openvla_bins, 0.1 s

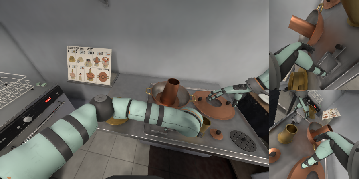R 432 61 477, 1 74 67, -89 -30 34, 81, tips 12 -10 103, 21 89 104, 5 89 105. L 161 165 504, -23 69 69, -19 66 -73, 76, tips 13 5 105, 20 -84 106, 5 -83 105. Base. Head 0 37. Camera 1405, 0 -74 -67

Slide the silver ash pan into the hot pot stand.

128 135 132 128 130 130 255 128 128 128 128 128 128 128 128 128 128 132 130 128 128 129 239 128 128 128 128 128 128 128 128 128 128 128 128 128 128
